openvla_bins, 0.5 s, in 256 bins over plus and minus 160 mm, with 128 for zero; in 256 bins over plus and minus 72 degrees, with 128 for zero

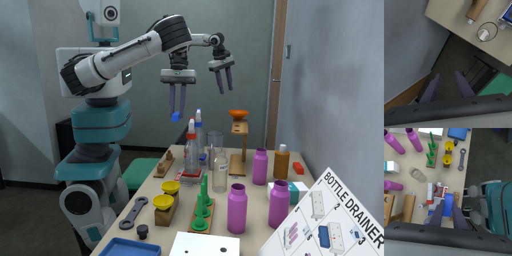R -58 -53 1031, -5 100 3, -99 -5 16, 24. L 180 -200 1424, 23 89 40, -84 39 -38, 46. Base. Camera 483, -1 -96 -28

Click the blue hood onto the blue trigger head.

179 77 178 128 120 125 0 128 128 128 128 128 128 92 128 128 128
